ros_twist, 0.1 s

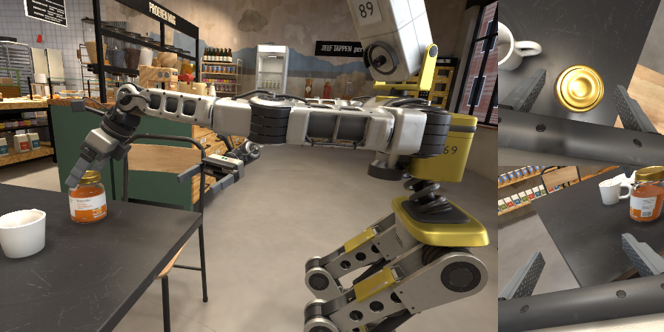R 515 208 82, 40 89 -22, 91 -41 0, 104. L 742 309 106, 56 13 -82, 22 -97 0, 90. Camera 269 824 310, 18 -95 -26, -98 -21 6

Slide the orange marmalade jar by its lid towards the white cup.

right_twist: {linear: {x: 0.000, y: 0.000, z: 0.000}, angular: {x: 0.00, y: 0.00, z: 0.00}}
right_gripper: {position: 0.104}
left_twist: {linear: {x: 0.000, y: 0.000, z: 0.000}, angular: {x: 0.00, y: 0.00, z: 0.00}}
left_gripper: {position: 0.096}
